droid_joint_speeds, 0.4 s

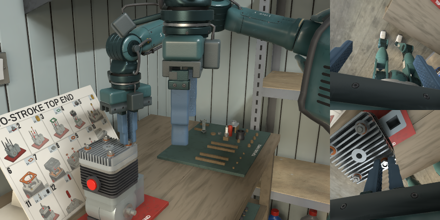R joints 106 19 -113 80 -71 76 95, 518 -82 221, -1 0 -100, -64 -77 0, 12. L joints 137 47 -115 119 122 -85 64, 357 179 359, 0 0 -100, 0 -100 0, 110. Torso joints 486. Base. Camera 307 642 516, 16 -94 -29, -99 -17 0

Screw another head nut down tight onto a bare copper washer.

[0.15, -0.05, -0.22, 0.04, 0.18, -0.17, 2.07, 1.00, 0.00, 0.00, 0.00, 0.00, 0.00, 0.00, 0.00, 0.00, 0.001, 0.000, 0.000, 0.000]
